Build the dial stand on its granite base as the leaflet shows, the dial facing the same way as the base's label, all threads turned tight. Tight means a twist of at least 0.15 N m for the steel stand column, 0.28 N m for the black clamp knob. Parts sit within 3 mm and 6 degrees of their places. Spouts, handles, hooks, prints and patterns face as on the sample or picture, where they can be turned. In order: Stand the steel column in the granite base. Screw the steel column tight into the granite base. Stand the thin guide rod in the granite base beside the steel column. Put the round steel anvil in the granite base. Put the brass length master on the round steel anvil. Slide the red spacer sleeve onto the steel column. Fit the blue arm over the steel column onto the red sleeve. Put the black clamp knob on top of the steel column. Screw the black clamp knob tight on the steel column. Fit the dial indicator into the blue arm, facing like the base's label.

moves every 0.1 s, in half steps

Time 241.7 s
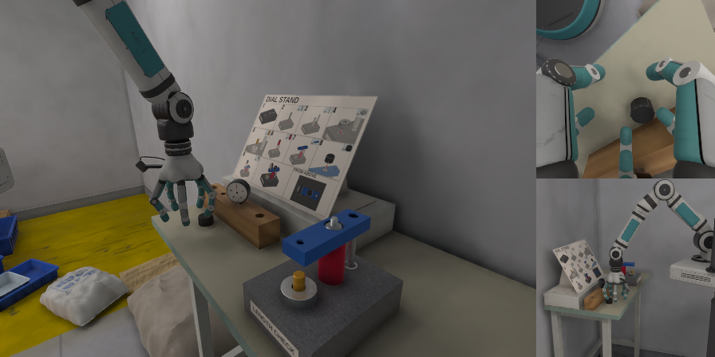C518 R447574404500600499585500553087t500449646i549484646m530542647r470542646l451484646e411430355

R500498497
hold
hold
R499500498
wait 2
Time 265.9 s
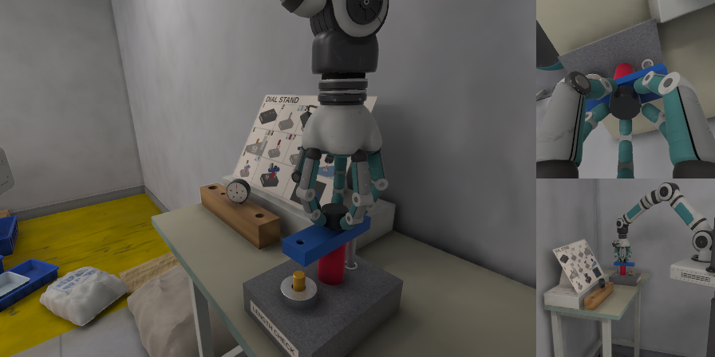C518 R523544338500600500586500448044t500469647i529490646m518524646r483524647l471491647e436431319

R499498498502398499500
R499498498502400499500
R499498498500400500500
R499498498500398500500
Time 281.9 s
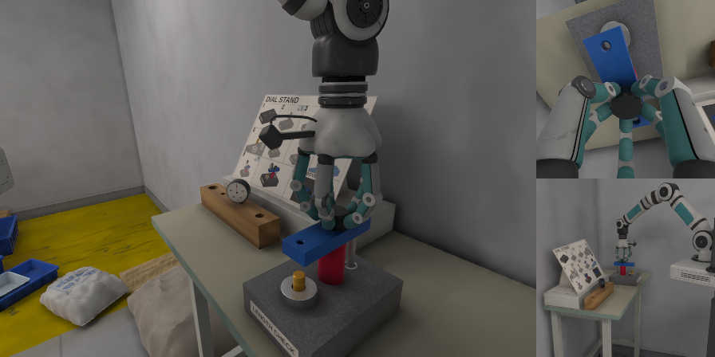C518 R523545338500600499560501580033t500476647i524492646m515520646r486520646l477493646e436431319

R497496500502564499500
R497496500502564499500
R500496500500566500500
R500496500500566500500
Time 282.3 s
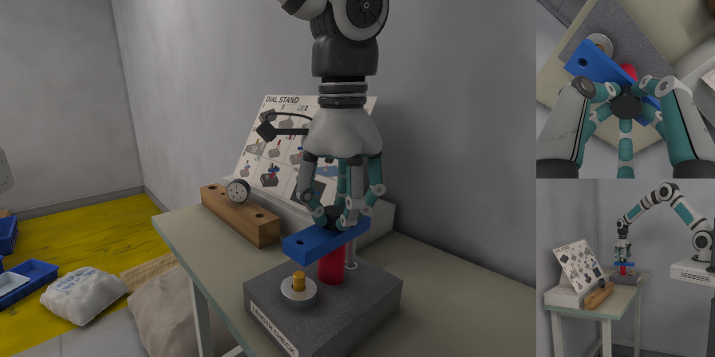C518 R523545338500600500591501542033t500476647i524492646m514520646r486520646l477493646e436431319

R500496500500564500500
R500496500502564499500
R500496500502564499500
R500496500500564500500
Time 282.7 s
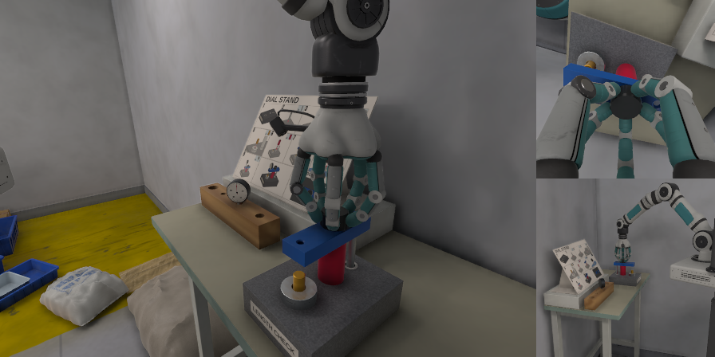C518 R523545338499600500600501494033t500476647i524492646m514520646r486520646l477493646e436431319

R500496500500564500500
R500496500500564497500
R500496500500564497500
R500496500500566500500
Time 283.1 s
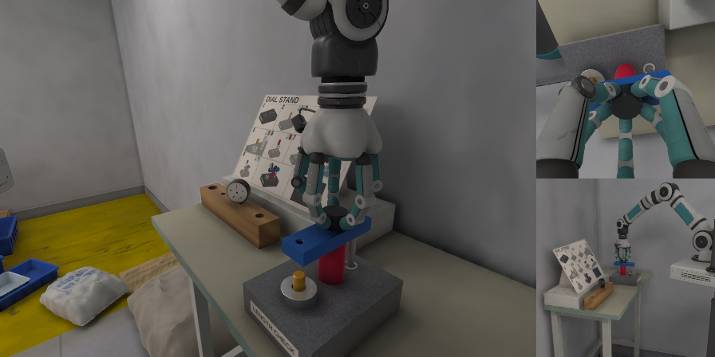C518 R523545338500600500585500448033t500476647i524492646m514520646r486520646l477493646e436431319

R500496500500566500500
R500496500502564499500
R500496500502564499500
R500496500499566498500m490486492l519503491
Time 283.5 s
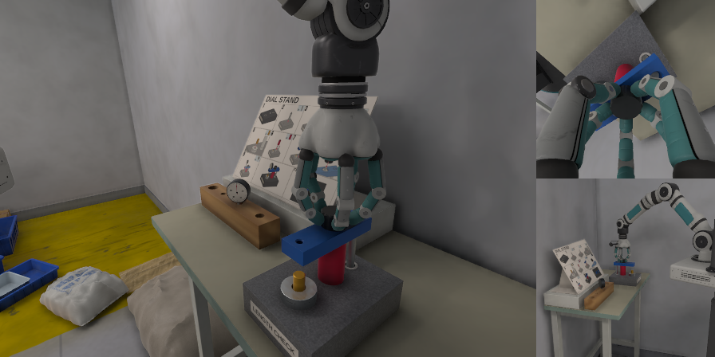C518 R522545338499600500550501414033t500476647i524491646m515520646r486520646l477494646e436431319

R500496500499566498500
R502496499500564500500
R502496499500564500500i484509491m488486491r507483491l518502491
R502496499499566498500
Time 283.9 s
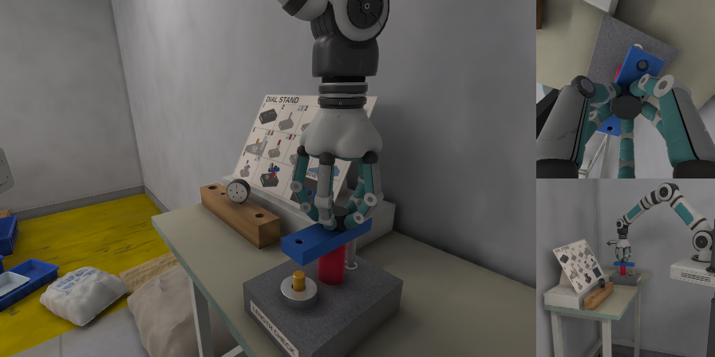C518 R522545338499600500510500401033t500476646i523490646m516519646r488521646l477494646e437431319

R502496499500566497500
R500496497502566499500i485511491m486487491r505482491l519500491
R500496497500568500500
R500496497500568500500
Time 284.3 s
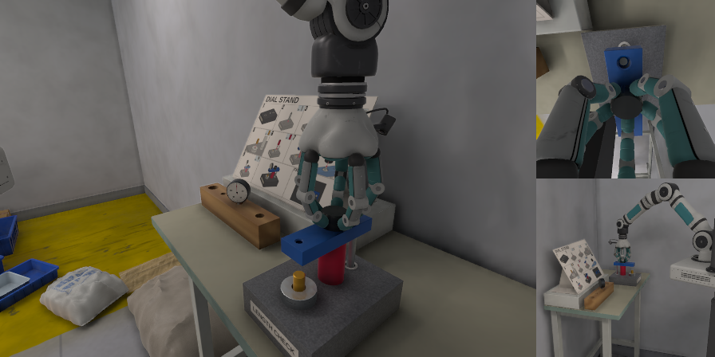C518 R522545338499600500457500410033t500476646i523490646m517519646r488521646l477495646e436431319

R500496497500568500500i485513491m485489491r504481491l518498491
R500496497500568500500
R500496497499568498500i486515491m483490492r502479491l518497492
R500496497499568498500
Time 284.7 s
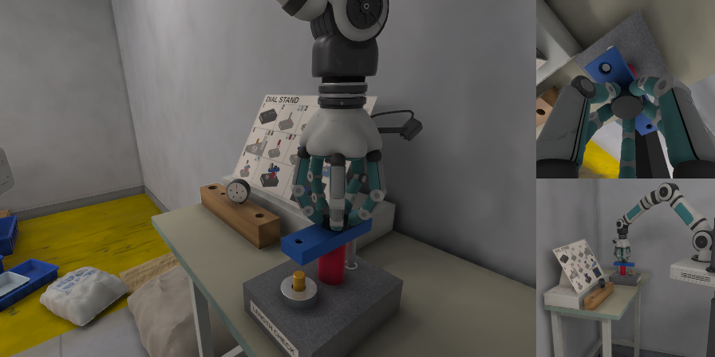C518 R523545338499600500423499436033t500476646i523489646m518518646r489522646l477495646e436431319

R499496496500552500500i486516491m481491491r500478491l519496492
R499496496500526500500
Ri487515491m480492491r499477490l519494491
hold
Rm480494491l521493490
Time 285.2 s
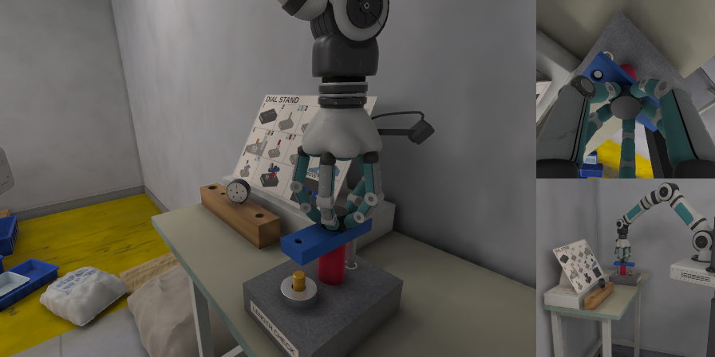C518 R523545338500600500409500459033t500476647i523492645m517517646r489523646l476495646e436431319

hold
Ri489514492m479495491l522492490
R499494498
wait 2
R499494498500506500500t501510495i491506495m486495494r501483493l516496493
Rt500503499i497502499m496499499r500495499l505499499
Rt500499500i500499500m501500500r499500500l500499500
Ri501500500m500501500r499500500l500499500
